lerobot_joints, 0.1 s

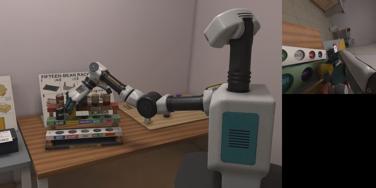R joints 74 10 49 37 -87 -85, 740 -249 154, 46 -12 -88, 24 97 0, 32, tips 14 22 124, 24 68 126, 6 70 125, -10 43 56, -22 42 51. Torso joints 290. Base. Camera 74 832 612, 28 -92 -28, -95 -30 4
{"j1.pos": 74.5, "j2.pos": 9.7, "j3.pos": 48.9, "j4.pos": 37.2, "j5.pos": -86.9, "j6.pos": -85.0, "grip.pos": 33, "thumb_x.pos": 14.3, "thumb_y.pos": 22.0, "thumb_z.pos": 124.2, "index_x.pos": 24.3, "index_y.pos": 67.9, "index_z.pos": 125.9, "middle_x.pos": 5.8, "middle_y.pos": 69.5, "middle_z.pos": 125.2, "ring_x.pos": -10.0, "ring_y.pos": 43.1, "ring_z.pos": 55.8, "little_x.pos": -21.7, "little_y.pos": 41.6, "little_z.pos": 51.3, "t1.pos": 289.8, "forward.pos": 0.0, "left.pos": 0.0, "turn_left.pos": 0.0}

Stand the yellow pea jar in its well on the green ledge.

{"j1.pos": 74.5, "j2.pos": 9.6, "j3.pos": 48.5, "j4.pos": 37.2, "j5.pos": -86.8, "j6.pos": -85.1, "grip.pos": 18, "thumb_x.pos": 15.3, "thumb_y.pos": 31.0, "thumb_z.pos": 123.1, "index_x.pos": 23.3, "index_y.pos": 62.9, "index_z.pos": 124.9, "middle_x.pos": 5.8, "middle_y.pos": 65.5, "middle_z.pos": 124.2, "ring_x.pos": -10.1, "ring_y.pos": 43.4, "ring_z.pos": 55.5, "little_x.pos": -21.0, "little_y.pos": 40.7, "little_z.pos": 52.0, "t1.pos": 289.7, "forward.pos": 0.0, "left.pos": 0.0, "turn_left.pos": 0.0}
